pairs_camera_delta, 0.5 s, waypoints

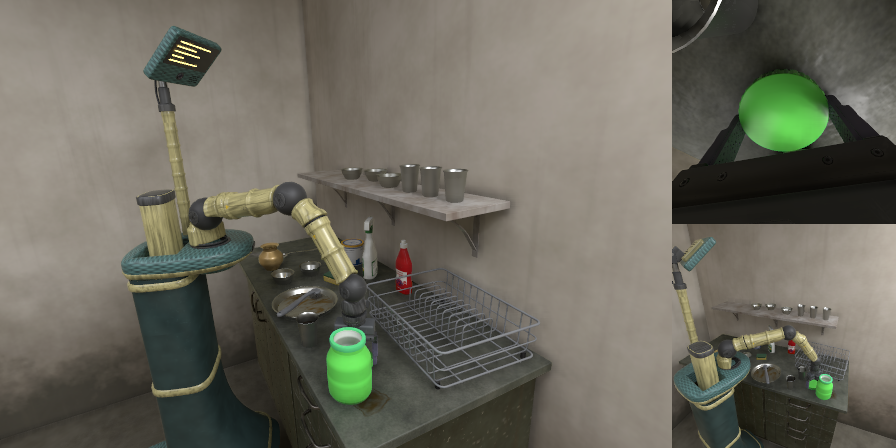R 59 389 1005, 6 96 27, 98 0 -20, 96. Camera 658, -6 -96 -26

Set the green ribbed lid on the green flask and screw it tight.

position x=-1 y=-46 z=-4 rotation rx=-0.2 ry=-4.3 rz=-1.2 grip=-10
